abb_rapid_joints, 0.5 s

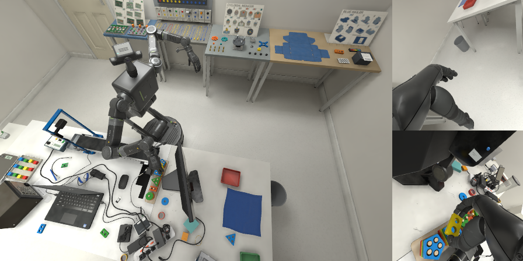R joints 27 60 -10 119 33 -102 65, 448 -432 127, 0 0 -100, 72 -69 0, 47, tips 15 15 124, 24 78 125, 6 78 125, -10 43 56, -22 42 51. L joints 77 130 -72 124 123 -54 -38, 246 471 211, 0 0 -100, -91 42 0, 96, tips 15 12 123, 21 -106 124, 4 -106 125, -13 -107 122, -28 -104 102. Torso joints 220. Base. Camera 823 -544 1163, -24 41 -88, 89 45 -3
T_ROB_R: MoveAbsJ [26.8,59.9,-9.8,119.2,33.3,-101.7,64.7], vmax, fine, tool0;
T_ROB_R: g_MoveTo 47.5;
T_ROB_R: Set_thumb [14.7,15.4,124.1];
T_ROB_R: Set_index [24.0,77.7,125.3];
T_ROB_R: Set_middle [6.4,77.9,125.5];
T_ROB_R: Set_ring [-10.0,42.8,56.0];
T_ROB_R: Set_little [-21.9,41.7,51.1];
T_ROB_L: MoveAbsJ [77.0,130.2,-72.3,124.1,123.5,-53.8,-37.7], vmax, fine, tool0;
T_ROB_L: g_MoveTo 96.0;
T_ROB_L: Set_thumb [15.0,12.0,123.1];
T_ROB_L: Set_index [21.1,-105.7,124.2];
T_ROB_L: Set_middle [4.0,-106.2,125.3];
T_ROB_L: Set_ring [-12.5,-106.9,121.5];
T_ROB_L: Set_little [-28.1,-104.4,102.2];
Set_torso [220.1];
Set_base [0.0,0.0,0.0];

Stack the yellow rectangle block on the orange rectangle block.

T_ROB_R: MoveAbsJ [27.2,59.7,-10.1,119.3,33.2,-102.1,64.8], vmax, fine, tool0;
T_ROB_R: g_MoveTo 32.5;
T_ROB_R: Set_thumb [16.0,31.3,121.4];
T_ROB_R: Set_index [22.6,69.7,124.3];
T_ROB_R: Set_middle [6.0,69.7,123.9];
T_ROB_R: Set_ring [-10.1,43.0,55.9];
T_ROB_R: Set_little [-21.5,41.7,51.1];
T_ROB_L: MoveAbsJ [77.0,130.1,-72.6,123.7,123.6,-53.8,-38.0], vmax, fine, tool0;
Set_base [0.2,-101.3,0.0];
